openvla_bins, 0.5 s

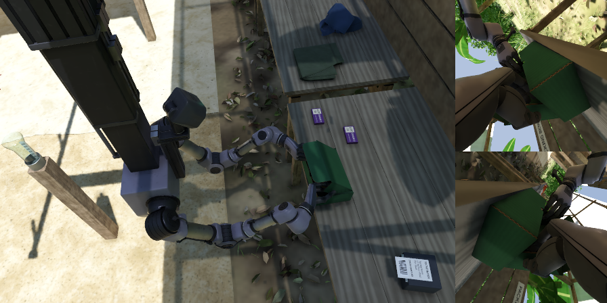R 440 160 1365, 96 -26 5, -24 -77 59, 0, tips 15 32 124, 20 45 124, 5 46 125, -11 47 122, -28 49 109. L 401 1 1487, 99 -4 -10, 3 -82 58, 27, tips 15 -24 124, 22 -65 125, 5 -65 125, -12 -66 122, -32 -66 109. Base. Camera 1346, -11 -58 -81

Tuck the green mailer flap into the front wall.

128 128 128 128 128 128 0 128 128 128 128 128 128 128 128 128 128 128 128 128 127 128 78 123 130 100 101 148 91 128 131 128 128 124 128 128 124 128 128 124 128 127 124 128 128 128 128
